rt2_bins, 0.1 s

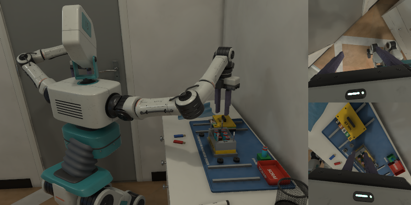R 299 -583 152, 1 0 -100, -25 -97 0, 34. L 335 338 157, 0 0 -100, 0 -100 0, 128. Base. Camera -716 -867 610, 79 50 -37, 52 -85 -6

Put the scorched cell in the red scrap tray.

0 115 123 128 128 129 160 213 128 128 128 128 128 128 0 128 128 128
